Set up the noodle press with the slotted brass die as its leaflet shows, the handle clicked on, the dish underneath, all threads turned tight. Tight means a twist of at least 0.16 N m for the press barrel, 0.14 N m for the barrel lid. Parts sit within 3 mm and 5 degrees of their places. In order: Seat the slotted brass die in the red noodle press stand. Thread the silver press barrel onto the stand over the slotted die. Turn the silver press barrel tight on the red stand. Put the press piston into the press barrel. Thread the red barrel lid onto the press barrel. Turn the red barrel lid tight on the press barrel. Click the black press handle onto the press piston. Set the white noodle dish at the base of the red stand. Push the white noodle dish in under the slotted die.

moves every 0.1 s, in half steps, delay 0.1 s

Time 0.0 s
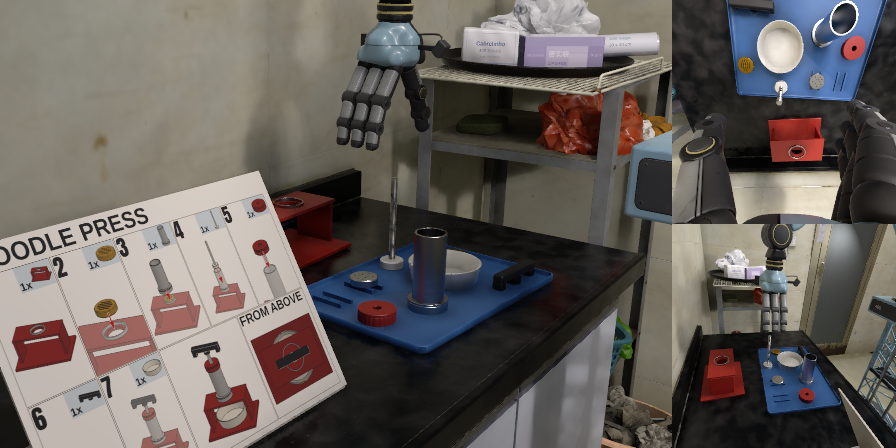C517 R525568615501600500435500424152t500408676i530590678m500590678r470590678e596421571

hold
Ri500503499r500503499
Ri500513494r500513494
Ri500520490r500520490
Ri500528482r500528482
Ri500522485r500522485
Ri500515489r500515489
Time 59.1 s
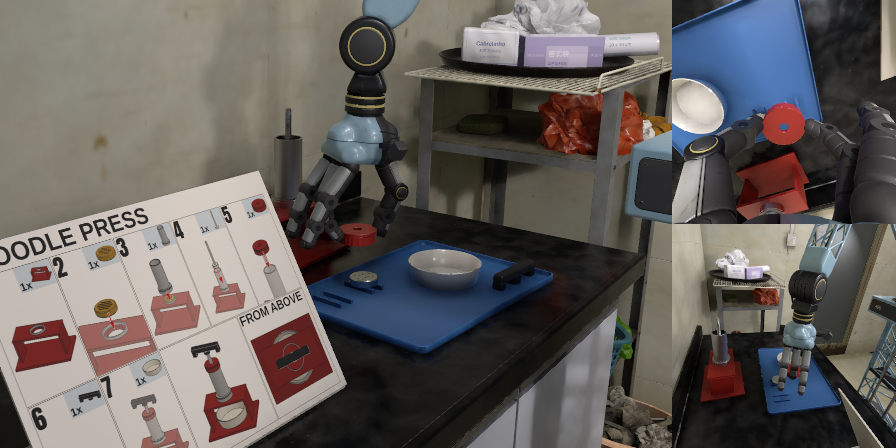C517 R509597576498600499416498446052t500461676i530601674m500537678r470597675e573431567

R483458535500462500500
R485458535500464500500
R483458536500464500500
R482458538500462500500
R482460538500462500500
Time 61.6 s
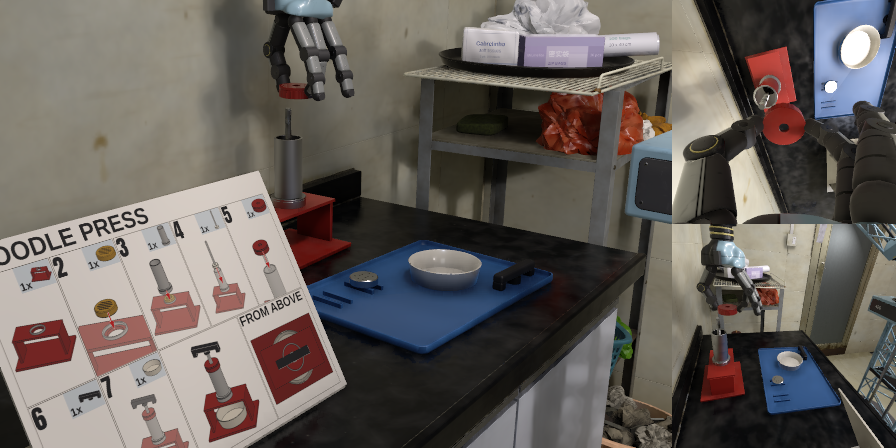C517 R484552629502600498566497425052t500461676i530598675m500537678r470596676e589449598

R482526538500462500500
R486538525500464500500
R491540514502472501500
R496530505502480501500
R500514500502488501500
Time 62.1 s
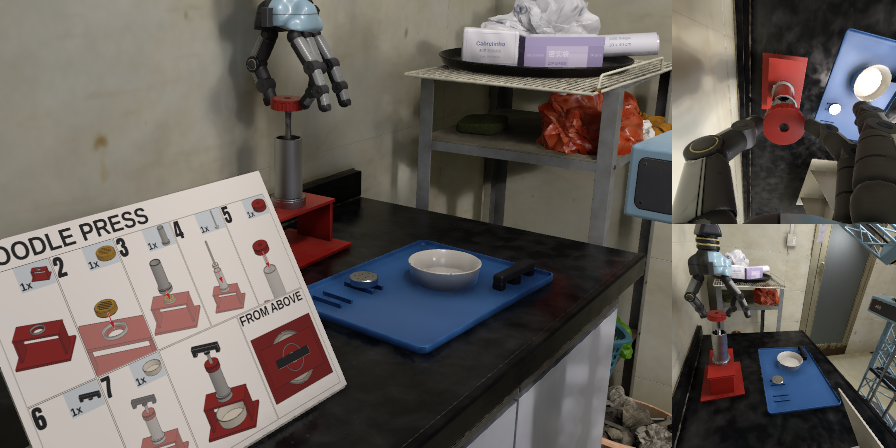C517 R480560637502600498586497450052t500461676i530598675m500537678r470596676e584460603

hold
hold
hold
R502502499
R503506497499500498500
R503508497
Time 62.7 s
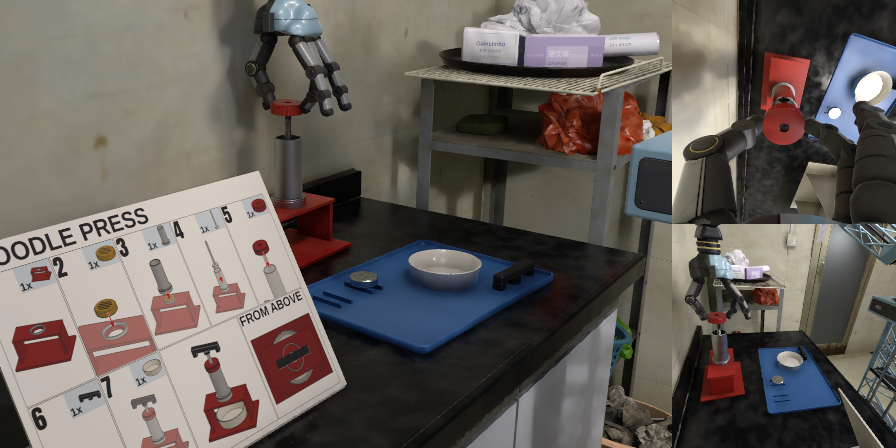C517 R480561637503600499587497452052t500461676i530598675m500537678r470596676e584461604

R501508498
R500508500
R500506500
R500504500
hold
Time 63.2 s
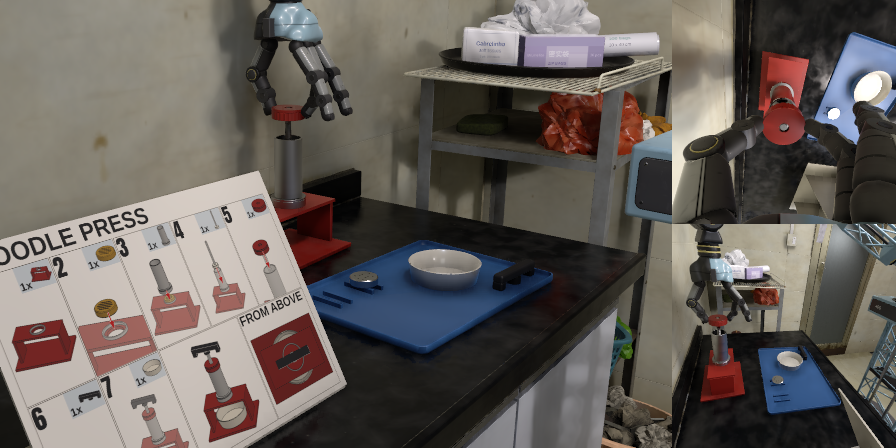C517 R480563636503600498587496452052t500461676i530598675m500537678r470596676e584462604

hold
R500500500
R500504500
R500520500
R500538500e498522512
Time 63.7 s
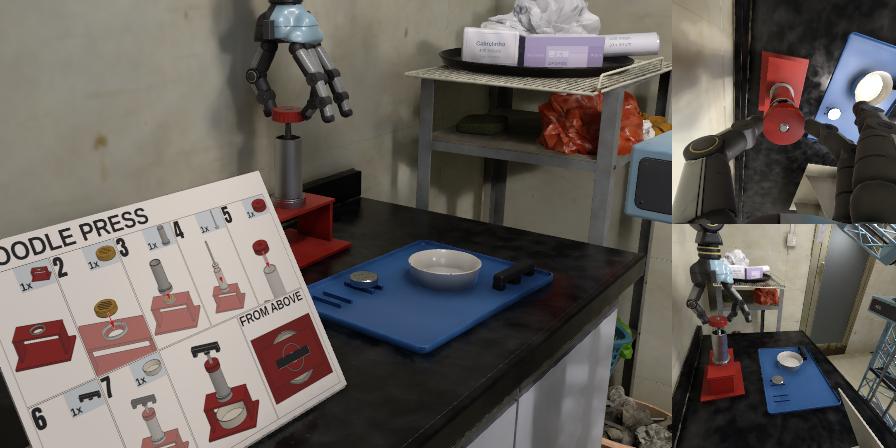C517 R480565636503600498587496452052t500461676i530598675m500537678r470596676e584462604

R500542500
R500536500
R501528498
R501524498500504500500
R500514500500522500500
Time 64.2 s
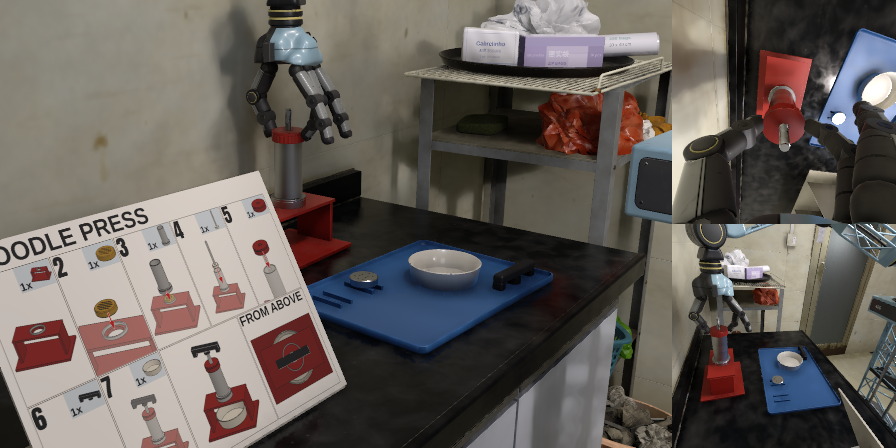C517 R480573636504600498587496451052t500461676i530598675m500537678r470596676e583467606

R501506498499544502500
R501506498500566500500
R501504498498582499500
R499504498498592499500
R499504498500594500500
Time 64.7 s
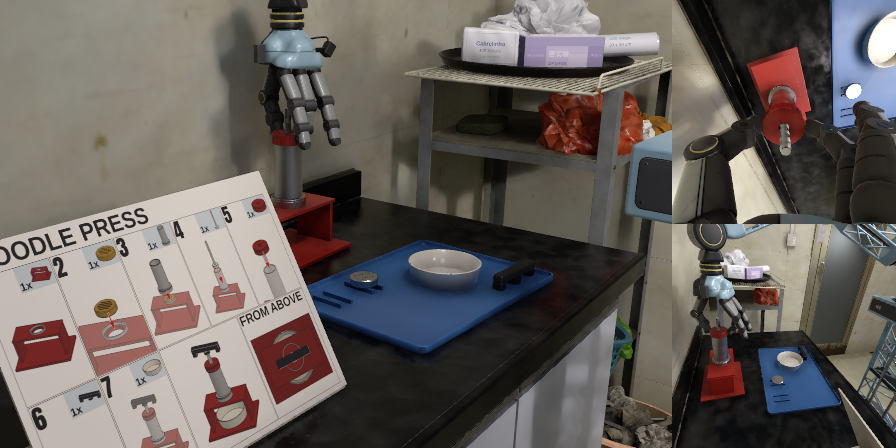C517 R480574636502600496543496410052t500461676i530598675m500536678r470596676e581463603

R499504498500594500500e491480483
R497504497500592500500
R497504497499592502500
R497504497500592500500
R494504498498594499500
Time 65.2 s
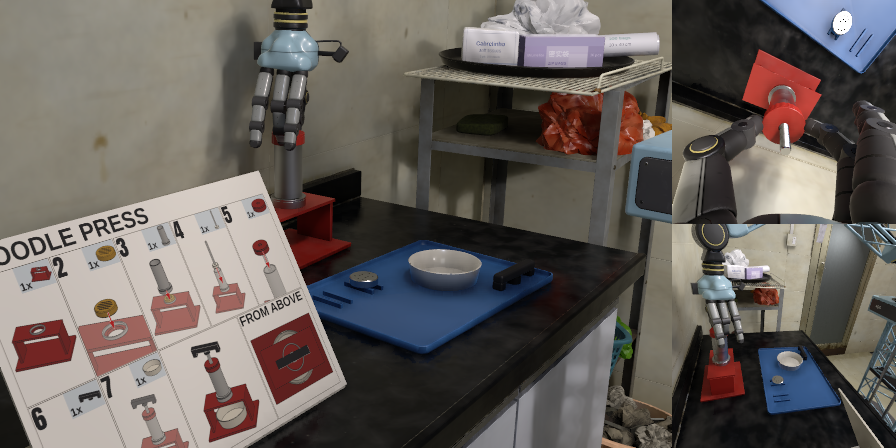C517 R480574636499600497461497408052t500461676i530598675m500536678r470596676e578457597

R494504498498594499500
R494504498499592502500
R494504500499592502500
R494504500500592500500
R493504502500594500500
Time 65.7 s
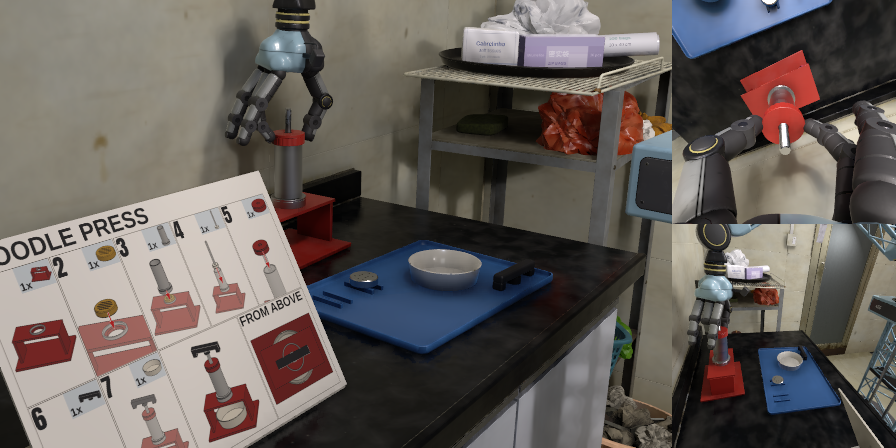C517 R480574636497600499405497469052t500460676i530598675m500536678r470596676e573451589

R493504502499594502500e479490473
R495504503499592502500
R497504503499592502500i500500499m500475493r500499500
R495504503500594500500
R497504503500594500500
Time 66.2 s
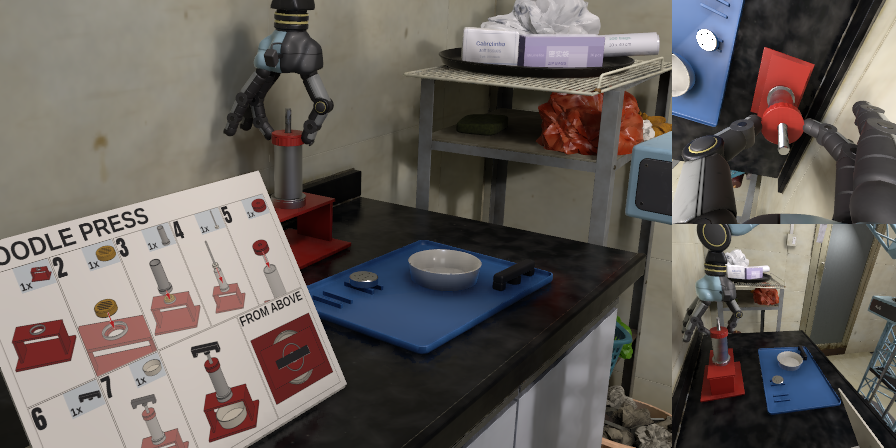C517 R480574636497600502414497551052t500459676i530597675m500535678r470595676e566448581

R497504503499594502500i500497501
R497504503501596502500
R499504504502598501500
R499504504500598500500
R499504504500598500500
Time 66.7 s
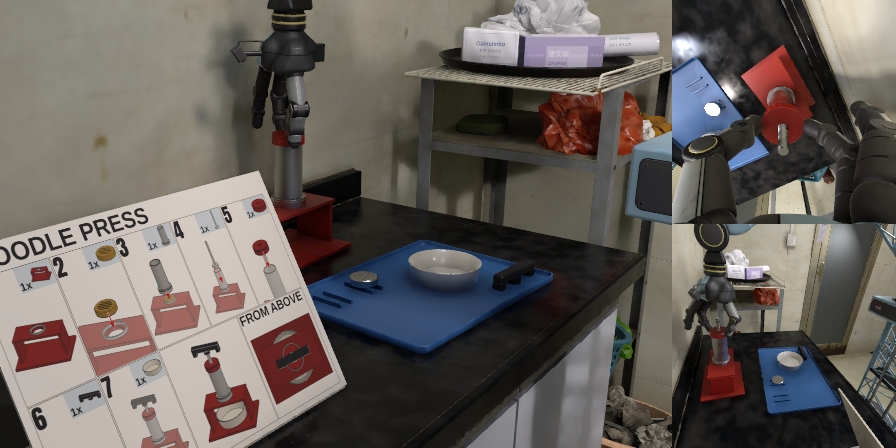C517 R480574636500600503484497599052t500460676i530595676m500535678r470595676e558448571

R499504504500598500500
R501504504500598500500
R501504504502598501500
R501504502502598501500e474510475
R501504502500598500500
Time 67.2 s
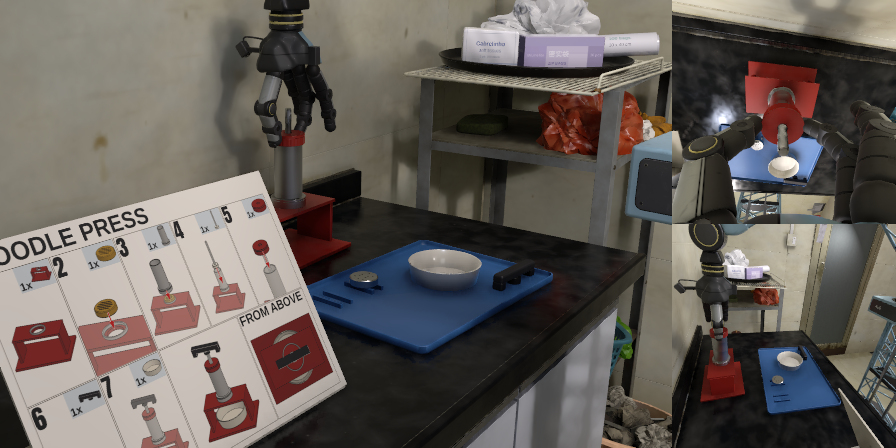C517 R480574636502600503567496574052t500460676i530595676m500535678r470595676e551450564

R501504502500596500500
R501504502500596500500
R502504501500598500500
R502504501500598500500
R502504501500598500500
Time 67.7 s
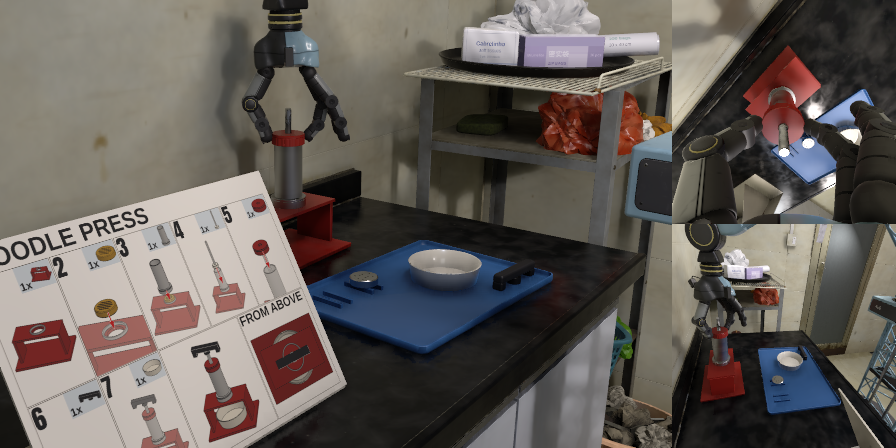C517 R480574636503600500600497495052t500460676i530595676m500535678r470595676e545453558

R500504500500594500500
R500504500500576500500
R500504500500554500500
R500504500500528500500
hold
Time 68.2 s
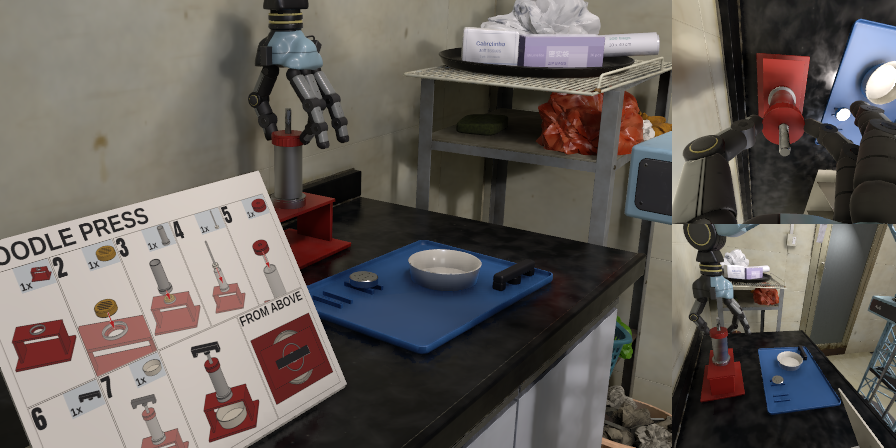C517 R480574636503600498580496440052t500460676i530595676m500536678r470595676e541456554

hold
Rt500490500i500497501m500508500r500497501
Rt500486500i500494502m500509501r500492503
Rt500484500i500493503m500510501r500492503
Ri500493502m500510501r500493502
Rt500499500i500494502m500505500r500495501
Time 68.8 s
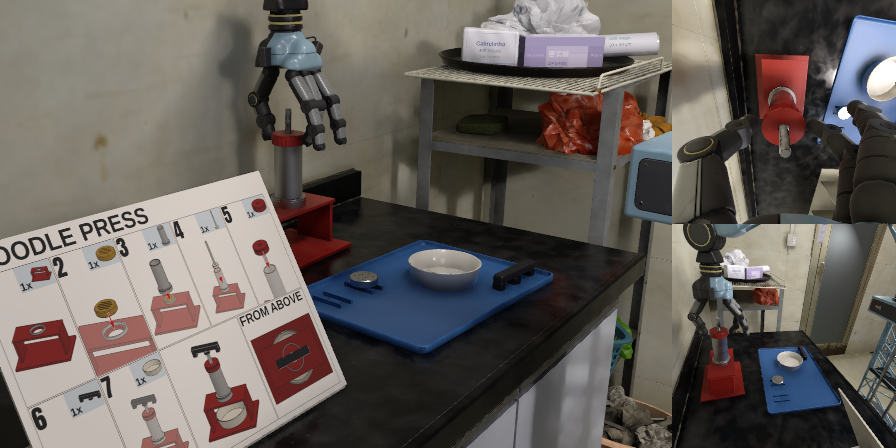C517 R480575636503600498580496440073t500448676i530589678m500544679r470588678e541456554

Rt500503500i500496501m500502499r500495501
Rt500505500i500496501m500499499r500495501
Rt500505499r500495501
Rt500504499i500497500r500496501
Ri500497500r500496500
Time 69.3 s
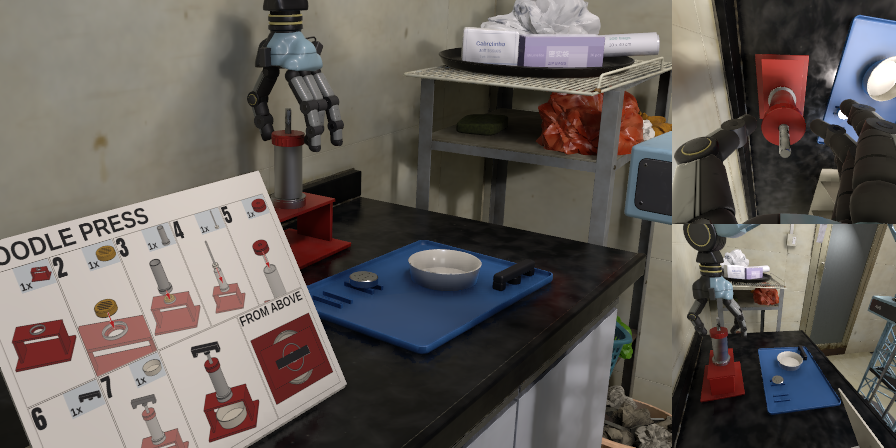C517 R480575636503600498580496440071t500452675i530582680m500547678r470580680e541456554

Ri500497500r500497500
Ri500496500r500497500
R502500501500498500500i500496500r500496500
R501496502500488500500t500500501i500496500r500496500
R499492502500470500500i500496500r500496500
R499492502500444500500t500499500i500496500r500496500
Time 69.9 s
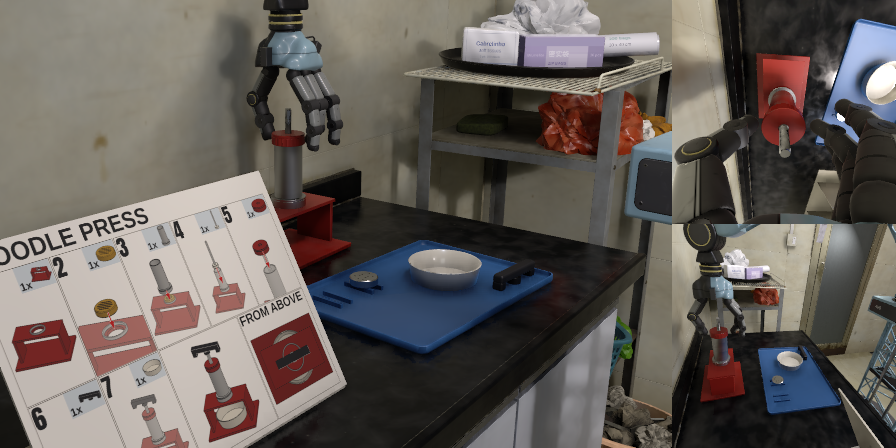C517 R480574636503600498586496449071t500453676i530575680m500547678r470573680e542456554

R501498502500420500500t500499500i500496500r500496500
R501500502500410500500i500496500r500496500
R499498502500408500500i500496500r500496500
R498498501500408500500t500499500i500496500r500496500
R498500499500408500500i500496500
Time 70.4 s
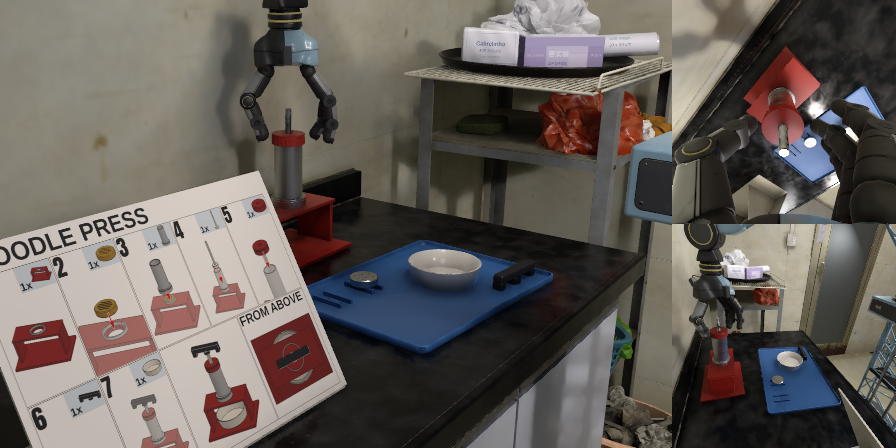C517 R480573637504600501598496517072t500452676i530570680m500547678r470568680e545453558

R500500500500408500500i500496500r500497499
R500498500500408500500i500496500r500497499
R498500499500408500500r500497499
R498500501500410500500i500497499r500496499
R498500499500410500500i500497499r500496499e530490530
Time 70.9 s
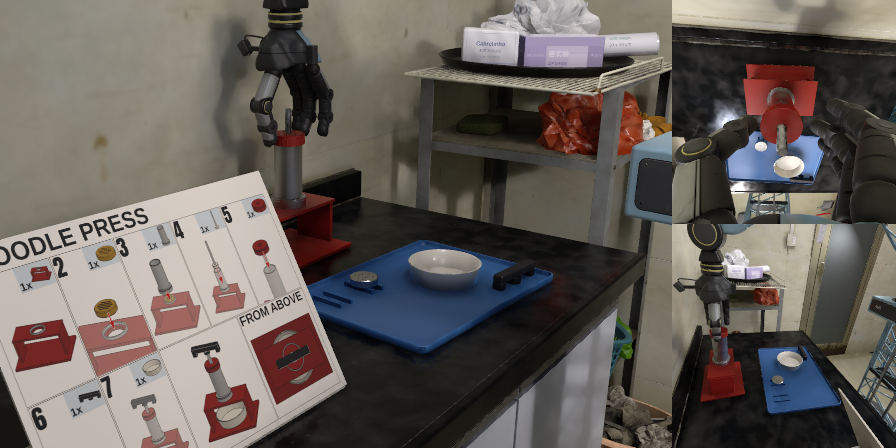C517 R480574637502600503545496589072t500451676i530564680m500547678r470563679e553450566

R500498500502408501500i500497499r500496499
R500500500502408501500i500497499
R500500500500408500500i500496499
R498500499500408500500
R500500500500408500500
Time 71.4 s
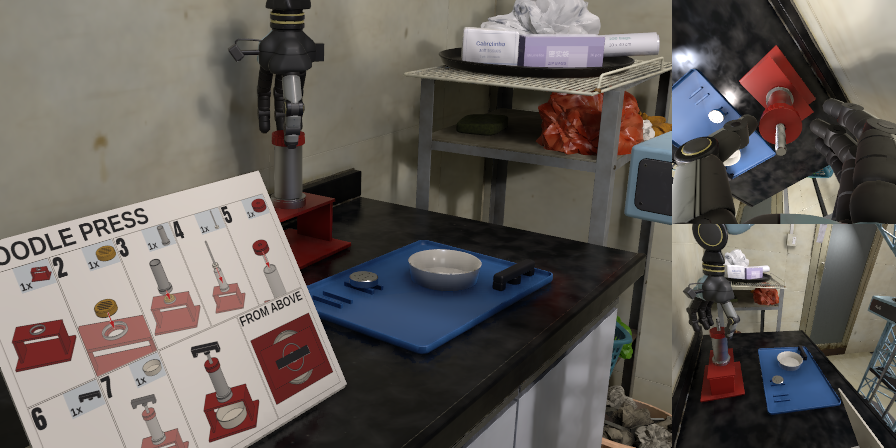C517 R479574637499600504462496592072t500451676i530559678m500547678r470559678e560448574

R501500498500408500500
R501500498500410500500
R501500498500410500500
R501500498500408500500
R501500498500408500500
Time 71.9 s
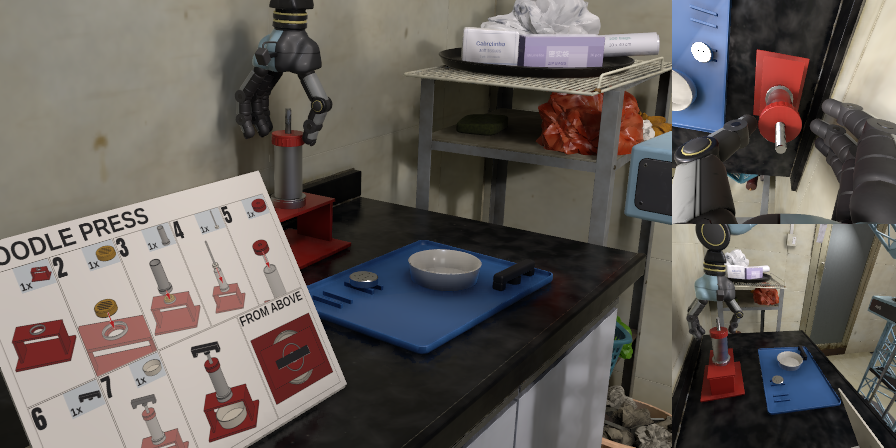C517 R479574636496600501406496533072t500451676i530558678m500547678r470559678e568449582

R502500501500408500500
R502500501501408498500
R502500499501408498500
R501500498500408500500e526520537
R500500500500408500500
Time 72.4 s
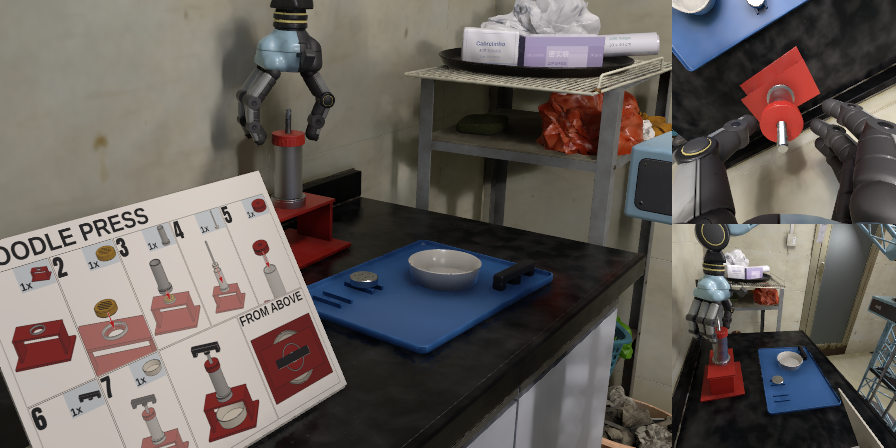C517 R479574636497600498413497450072t500451676i530558678m500547678r470559678e574453591

R502500501500410500500
R501502498500410500500
R502500499500408500500
R504500501500408500500
R501500502500408500500
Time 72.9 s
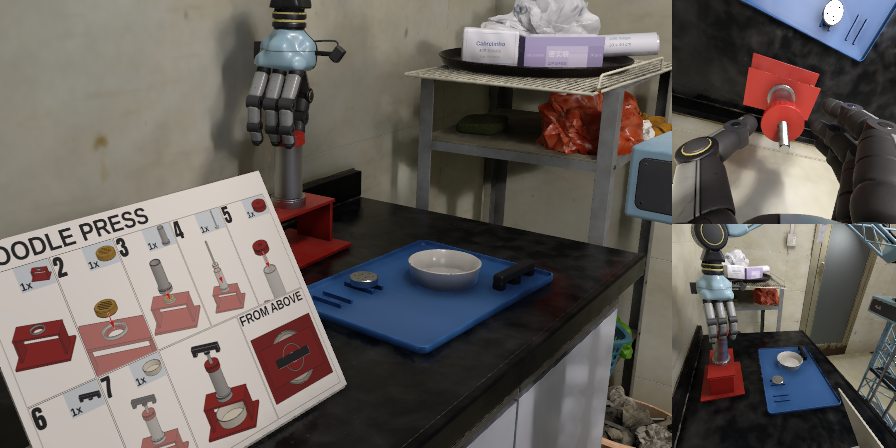C517 R480574636500600496480496402072t500451676i530558678m500547678r470559678e578458598

R500500500500408500500
R500502500500408500500
R502500501502408501500e514524523
R502500501502408501500
R502500501500412500500
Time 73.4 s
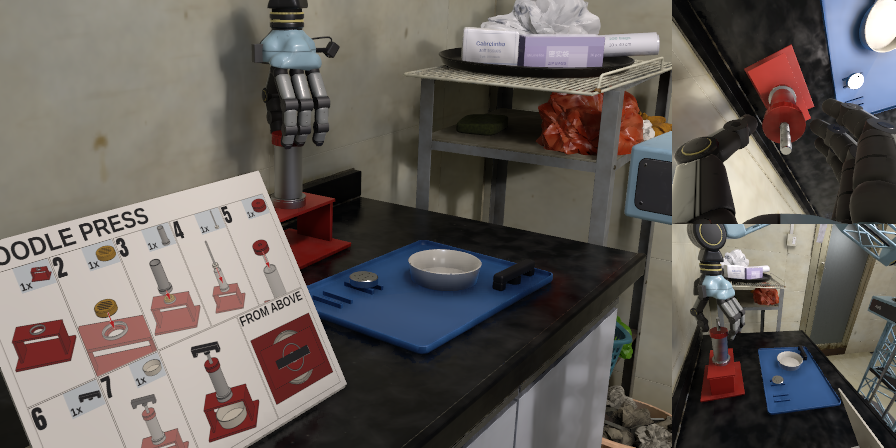C517 R480574636502600497561497421072t500451676i530558678m500547678r470559678e582465604

R500500500500428500500
R498502499500446500500
R500500500500472500500
hold
R500500500500500500500
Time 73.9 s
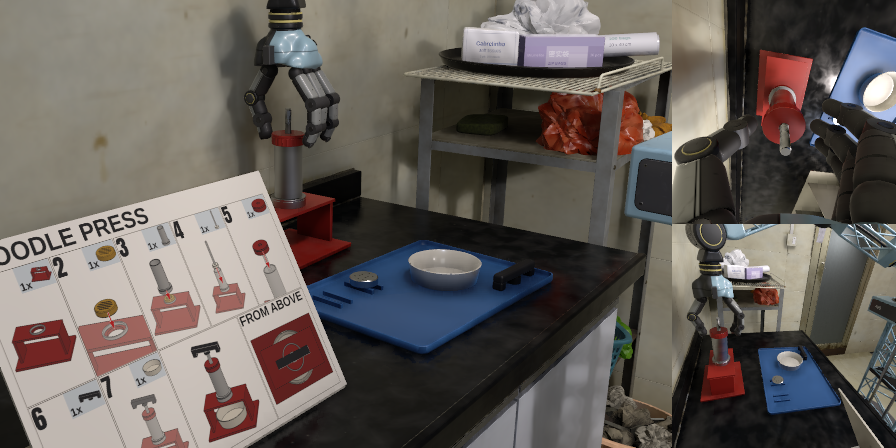C517 R480574636503600498587496452072t500451676i530558678m500547678r470559678e583467606

hold
Rt500501500i500530498m500498500r500530498
R502498501500502500500t500505500i500566479m500495500r500566479
R502498501500504500500t500508500m500491500
R500500500500506500500t500511500i500539480m500489500
R500500500500506500500t500512500m500488500
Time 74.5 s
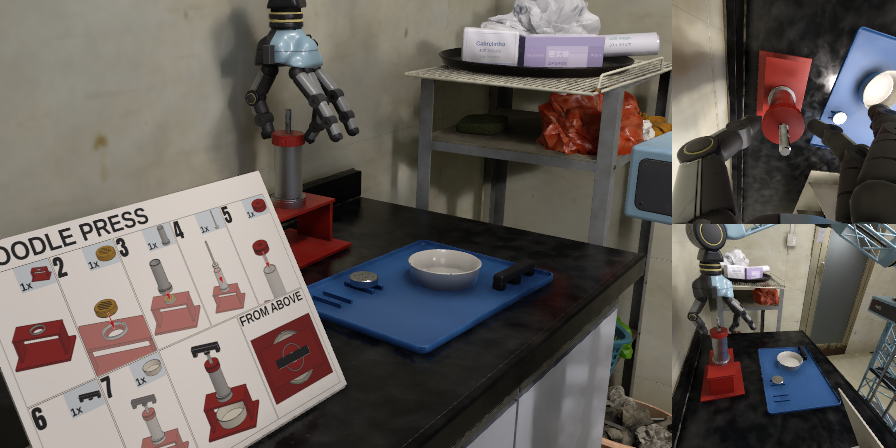C517 R480574636503600498586496449059t500457676i530621660m500539678r470621660e583467606

R500500500500508500500t500501500m500498500
R500500500500514500500t500505499i500497503m500489498r500497502
R500500500500530500500t500512497i500493506m500479494r500493506
R498500499500548500500t500517496m500473492r500492506
R498498499500568500500i500492506r500492506
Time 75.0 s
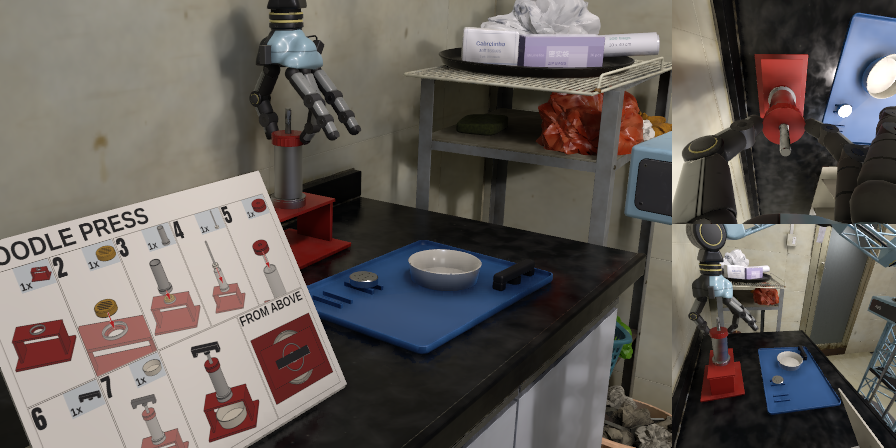C517 R480574636503600497573496431053t500461676i530619662m500537678r470619662e582465605

R498498499500584500500t500518496i500492506m500471492r500492506
R499498498500590500500i500492506r500492505e494482486
R499498498499590502500t500517496i500492505r500492505
R496498499499590502500i500492505r500492505
R496498499498590499500i500492505r500492505
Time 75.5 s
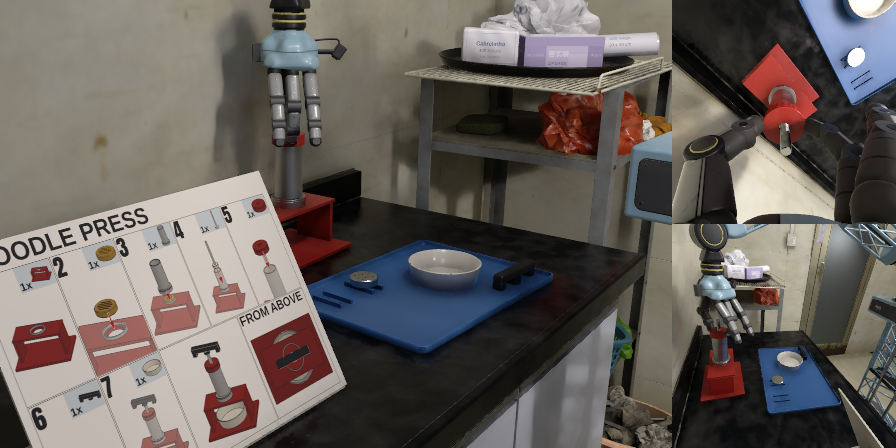C517 R480574636500600497501497400052t500461676i530608670m500537678r470607669e580460600

R496498499498592499500i500492505r500492505
R496498499500594500500i500492504m500472492r500491504
R494498500500594500500i500495502r500493504
R494500500499594502500
R496500501499594502500i500496502r500497501
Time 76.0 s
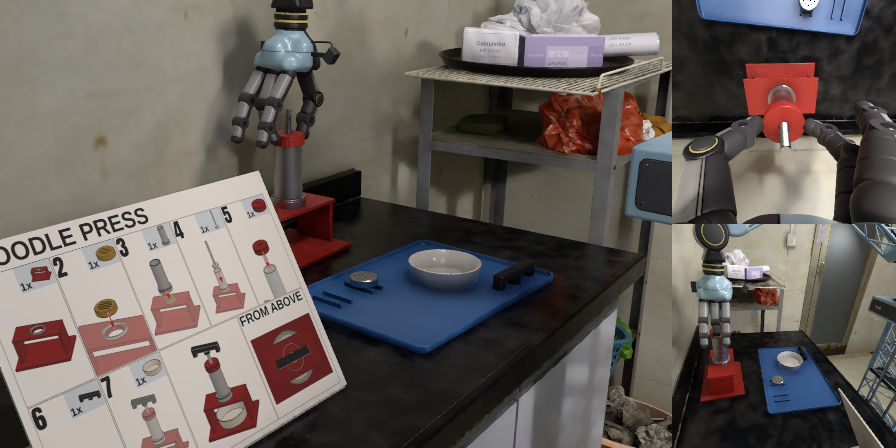C517 R480574636498600497431496428052t500461676i530598675m500536678r470597675e576455595

R496500501500594500500
R493500502500594500500
R493498502500594500500e478486470
R495500503500596500500
R497500503499596502500m500476492
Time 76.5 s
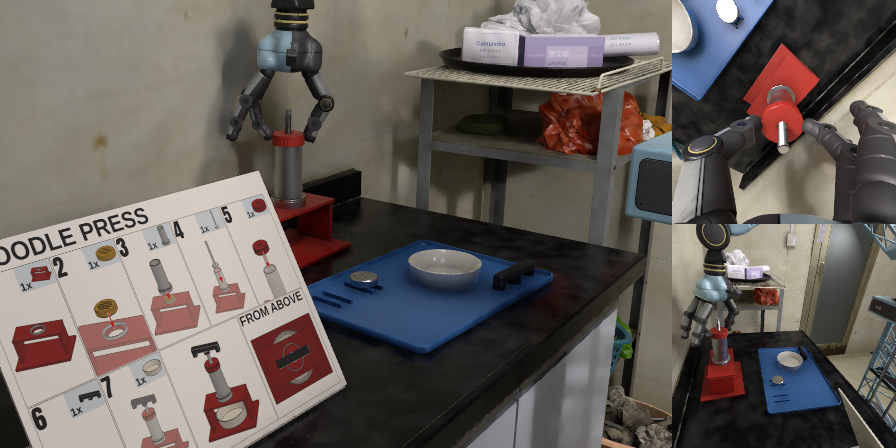C517 R480574636497600500401497516052t500459676i530595677m500534678r470594676e569450585

R497500503501594502500
R497500503500594500500
R497500503500594500500
R497500503502594501500
R497500503502594501500
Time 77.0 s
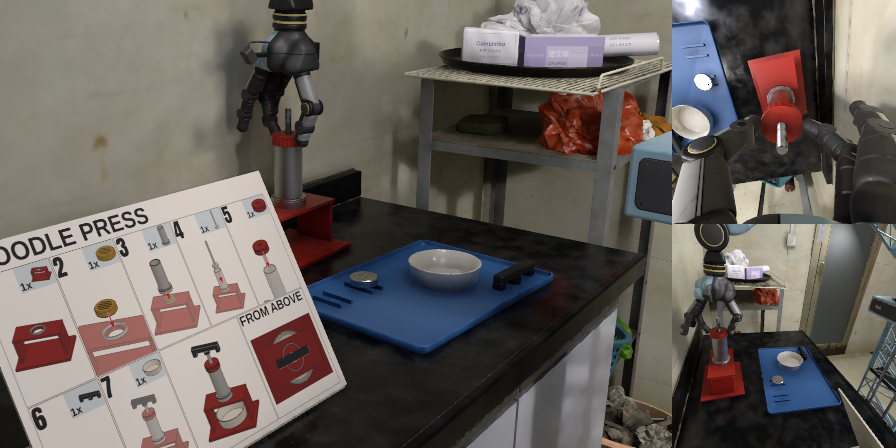C517 R480574636498600503449497586052t500459676i530595677m500534678r470594676e562448575

R497500503502596501500
R499500504500596500500
R499500504500594500500
R499500504502594501500
R499500504502594501500
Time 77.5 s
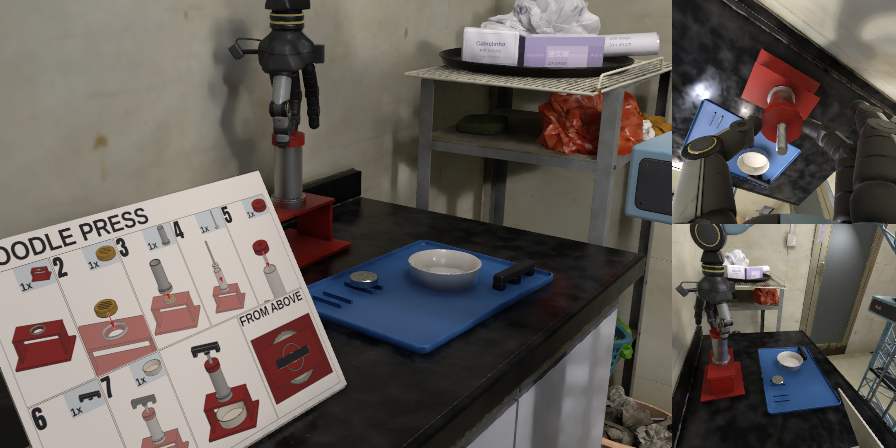C517 R480574637502600503533497594052t500459676i530595677m500534677r470594676e554449567

R499500504502594501500e477508478
R499500504500596500500
R499500504500596500500
R499500502502594501500
R499498502502594501500
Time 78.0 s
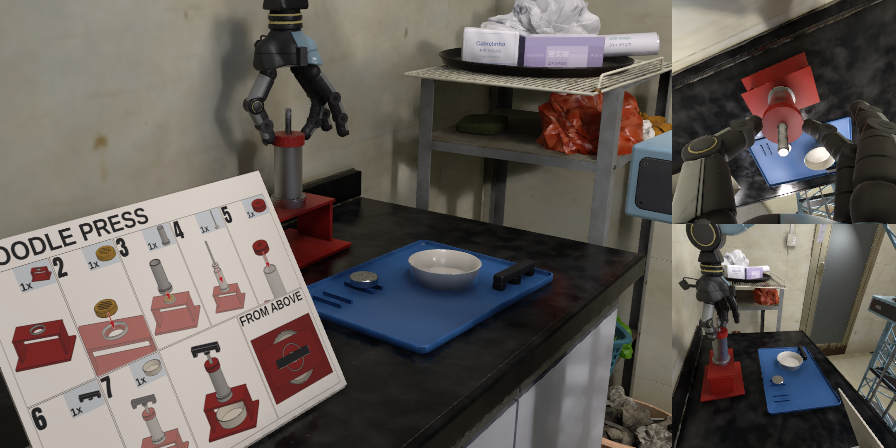C517 R480574636503600501594497535052t500460676i530595677m500535677r470594676e548451561

R499498504500594500500
R499500504500594500500
R501500502500594500500
R501498502500582500500
R501498502500562500500
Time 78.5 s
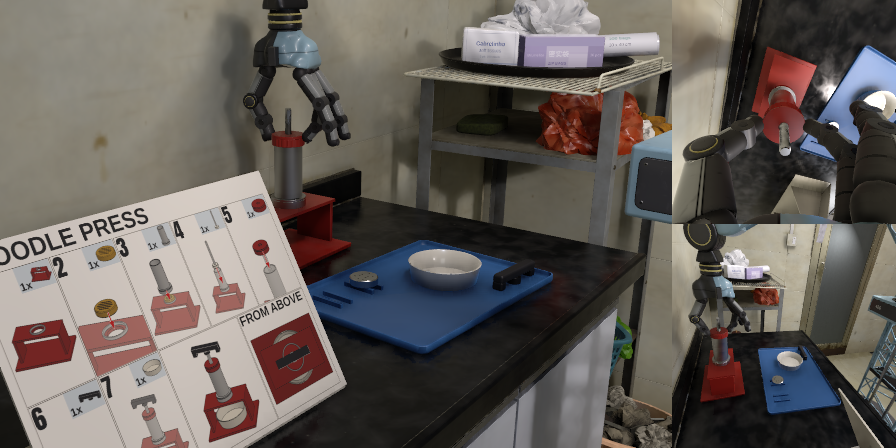C517 R480574636503600498591496460052t500461676i530595677m500536677r470594676e543454556

R501500502500536500500
R501500502500514500500
hold
hold
Rt500489500i500502498m500508500r500497501
Rt500485500i500496501m500509501r500492503
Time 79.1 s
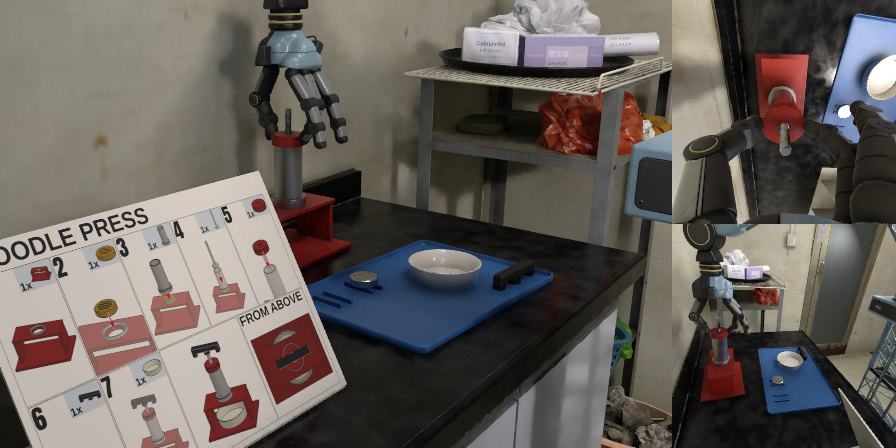C517 R480574636503600498580496440053t500460676i530595677m500537678r470594676e541456555

Rt500484500i500495502m500510501r500492503
Rt500490500i500493503m500510501r500492503
Rt500499500i500494502m500505500r500494501
Rt500503500m500501499r500496501
Rt500505500i500497501r500497500
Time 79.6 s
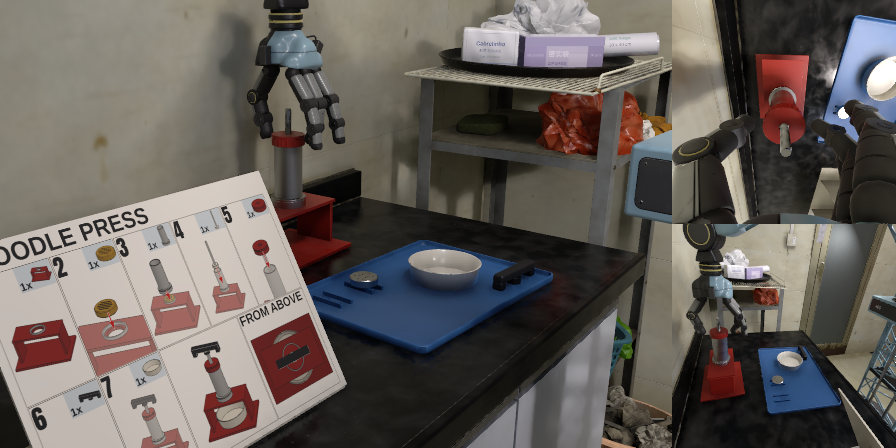C517 R480574636503600498580496440076t500449676i530587679m500548678r470583679e541456555

Rt500505500i500497500r500496501
Rt500504499m500499500
Ri500497500r500496500
Ri500496501r500497500
Ri500495501r500497500
R500498500500498500500t500499500r500496500
